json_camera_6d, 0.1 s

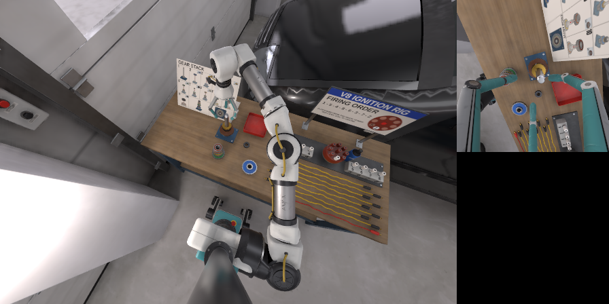R -18 -199 789, 0 37 93, 92 -36 14, 76, tips 0 -45 199, 39 22 200, -38 22 199. Camera 925, 0 -36 -93
{"arm": {"position": [-0.018, -0.199, 0.789], "rotation": [-0.387, -0.858, 0.338, 0.922, -0.360, 0.142], "gripper": 0.076, "thumb": [0.000, -0.045, 0.199], "index": [0.039, 0.022, 0.200], "middle": [-0.038, 0.022, 0.199]}}

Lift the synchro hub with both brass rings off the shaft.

{"arm": {"position": [-0.010, -0.203, 0.839], "rotation": [-0.389, -0.860, 0.331, 0.921, -0.365, 0.133], "gripper": 0.076, "thumb": [0.000, -0.045, 0.199], "index": [0.039, 0.022, 0.200], "middle": [-0.037, 0.022, 0.199]}}
